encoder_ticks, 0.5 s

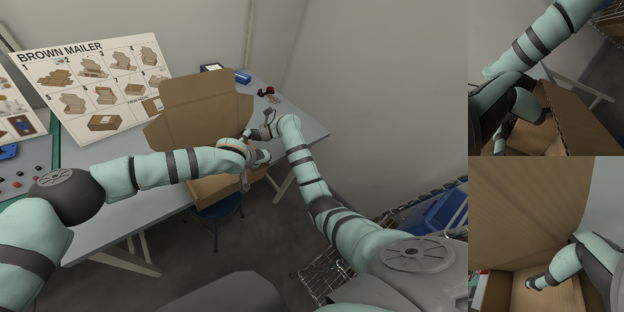R joints 34 27 10 86 111 -100 82, 554 -200 865, -21 97 -16, 83 9 -55, 62, tips 12 2 105, 18 77 106, 4 76 105. L joints 90 6 -78 78 59 -44 29, 445 -265 843, 28 -19 -94, -10 97 -22, 15, tips 13 -29 102, 16 -57 104, 3 -57 104. Torso joints 184. Base. Head -22 40. Camera 175 -32 1296, 57 -29 -77, -37 -93 8
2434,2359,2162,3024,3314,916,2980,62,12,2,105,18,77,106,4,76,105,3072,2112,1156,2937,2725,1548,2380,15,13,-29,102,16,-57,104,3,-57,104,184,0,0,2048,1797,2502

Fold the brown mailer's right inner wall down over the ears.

2436,2359,2163,3020,3315,915,2978,61,13,2,105,18,77,106,4,76,105,3072,2102,1153,2915,2729,1560,2366,1,13,-30,102,16,-55,104,3,-56,104,183,0,0,2048,1797,2502
